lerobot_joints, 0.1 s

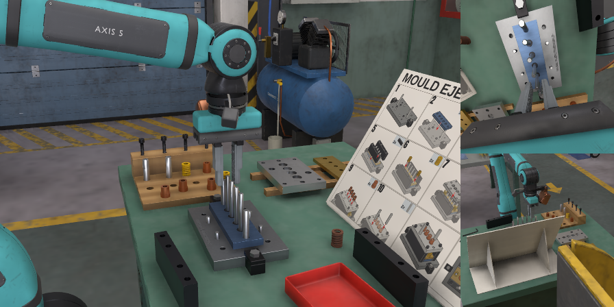R joints -7 -26 128 0 78 -84, 386 37 98, 0 0 -100, -100 -1 0, 20. Camera 171 -744 431, 26 91 -34, 96 -27 -1
{"j1.pos": -6.5, "j2.pos": -25.9, "j3.pos": 128.2, "j4.pos": -0.1, "j5.pos": 77.7, "j6.pos": -84.3, "grip.pos": 18}

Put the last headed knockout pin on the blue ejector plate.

{"j1.pos": -6.5, "j2.pos": -25.9, "j3.pos": 128.2, "j4.pos": -0.1, "j5.pos": 77.8, "j6.pos": -84.3, "grip.pos": 18}
